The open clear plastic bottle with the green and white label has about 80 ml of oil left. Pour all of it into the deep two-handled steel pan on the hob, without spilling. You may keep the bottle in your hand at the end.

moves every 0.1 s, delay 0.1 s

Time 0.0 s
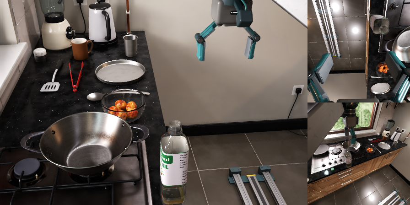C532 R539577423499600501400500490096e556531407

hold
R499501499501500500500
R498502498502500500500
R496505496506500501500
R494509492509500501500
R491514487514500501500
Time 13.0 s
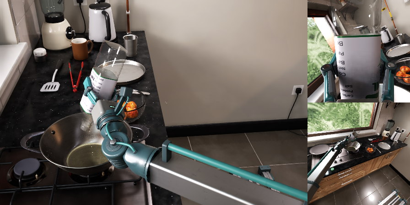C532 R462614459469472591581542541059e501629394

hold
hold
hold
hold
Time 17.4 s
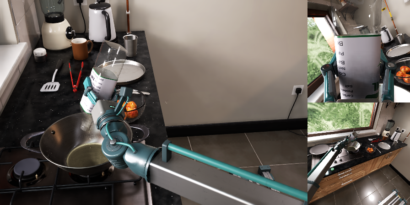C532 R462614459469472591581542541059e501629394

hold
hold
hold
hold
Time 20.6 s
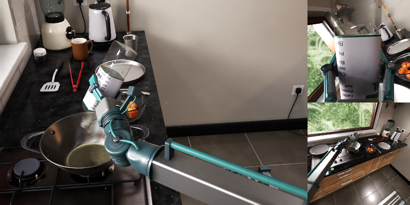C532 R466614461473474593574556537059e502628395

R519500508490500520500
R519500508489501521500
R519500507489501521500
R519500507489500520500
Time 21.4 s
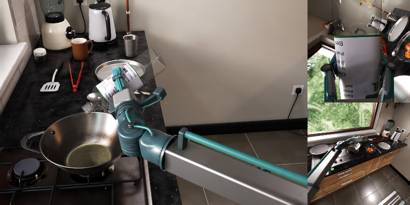C532 R479614466483487598538591519059e509622397

R515499503489500521500
R515499503489500520500
R514500502490500520500
R514500501490500520500
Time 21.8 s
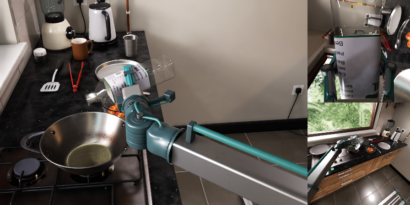C532 R484614467485495599514599507059e513618397

R513500501490500521500
R513499500489500521500
R513499500489500521500
R513499499489500520500
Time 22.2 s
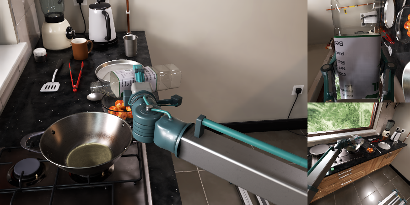C532 R489614467485503599489599495059e517614397

R512500498490500520500
R511500497490500520500
R511499497490500520500
R510498496489500520500
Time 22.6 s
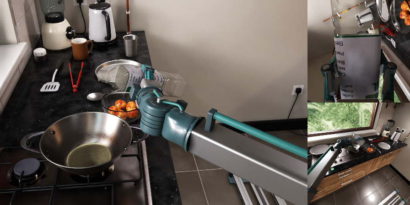C532 R493614467483512598466593483059e522609396

R510498496489500521500
R509499495489500521500
R508499494490500521500
R508499494490500520500
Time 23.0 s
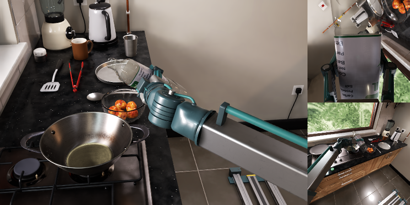C532 R496613465480519596444578472059e527605396

R508498493490500520500
R507498493490500520500
R507498492490500521500
R506498491489500521500
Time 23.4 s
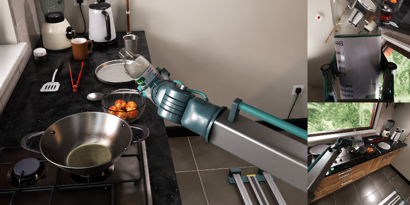C532 R499613463474525593428559464059e533602395

R506498491489500521500
R505498490489500520500
R505498489490500520500
R504498489490500520500
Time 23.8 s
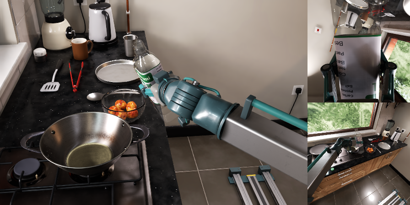C532 R501612460468529590416534459059e538599393

R504498488490500520500
R503498489491500518500
R502498491493500515500
R501498493495499511500
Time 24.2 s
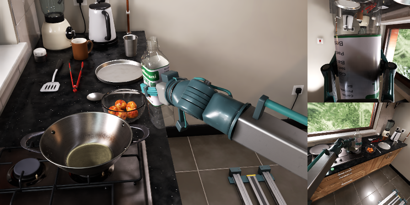C532 R502611456461531587411510456059e543597391

R501499496496499507500
R501500497498500504500
R500500499
hold
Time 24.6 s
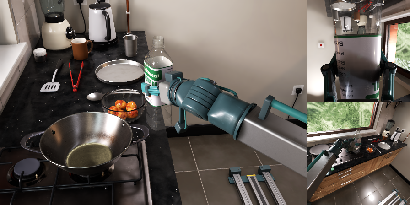C532 R502611454458531585410500456059e546597390

hold
hold
hold
hold
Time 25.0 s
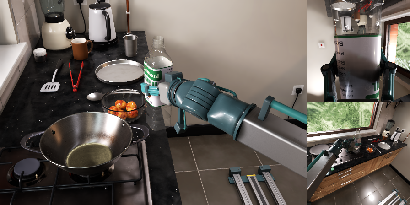C532 R502611454458531585410500456059e546597390

hold
hold
hold
hold
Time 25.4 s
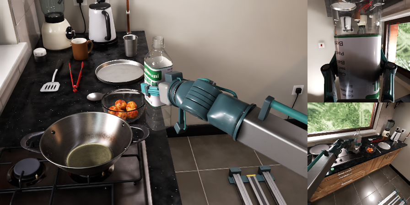C532 R502611454458531585410500456059e545597390

hold
hold
hold
hold
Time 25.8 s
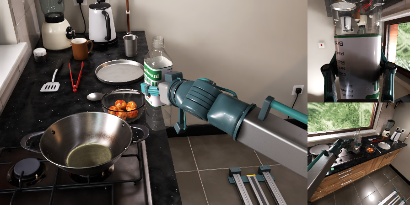C532 R502611454458531585410500456059e545597390

hold
hold
hold
hold
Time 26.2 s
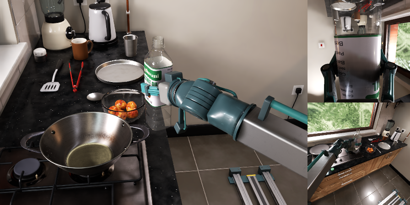C532 R502611454458531585410500456059e545597390

done
